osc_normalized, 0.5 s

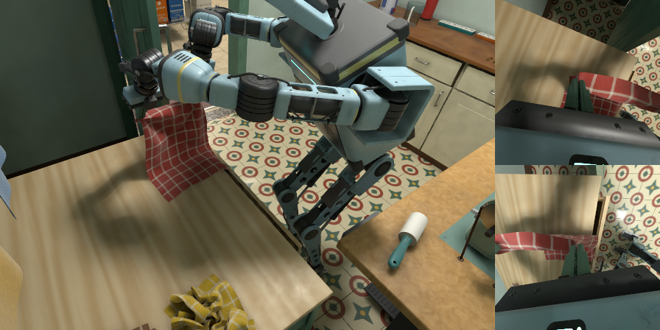R 473 -196 386, 25 4 -97, -82 -53 -23, 2. L 663 -111 390, 23 -34 -91, -91 -42 -8, 2. Base. Camera 660 801 974, -28 -68 -68, -94 34 4

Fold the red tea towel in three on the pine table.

[-0.071, 0.169, -0.169, 0.074, 0.098, 0.022, 1.00, -0.075, 0.167, -0.168, 0.123, 0.089, 0.005, 1.00, 0.000, 0.000, 0.000]
